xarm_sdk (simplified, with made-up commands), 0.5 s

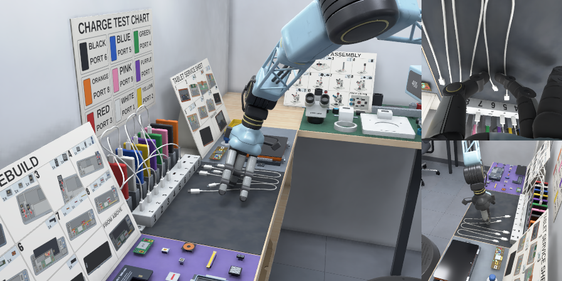R 656 -59 27, 27 -1 -96, 0 100 -1, 9, tips 0 -17 176, 30 123 159, 0 16 178, -30 125 157. Base. Camera 640 1054 574, 7 -93 -36, -100 -8 1
arm.set_servo_cartesian([655.5, -59.1, 27.2, -179.5, 15.9, -179.6])
arm.set_gripper_position(53)
arm.move_thumb(0.0, -16.6, 176.1)
arm.move_index(30.3, 123.0, 158.6)
arm.move_middle(0.0, 16.2, 178.2)
arm.move_ring(-30.3, 124.6, 156.6)
base.move(0.0, 0.0, 0.0)

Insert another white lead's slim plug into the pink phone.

arm.set_servo_cartesian([663.1, -59.0, 48.8, -179.5, 15.9, -179.6])
arm.set_gripper_position(58)
arm.move_thumb(0.0, -17.0, 176.2)
arm.move_index(30.3, 125.4, 156.2)
arm.move_middle(0.0, 17.0, 178.5)
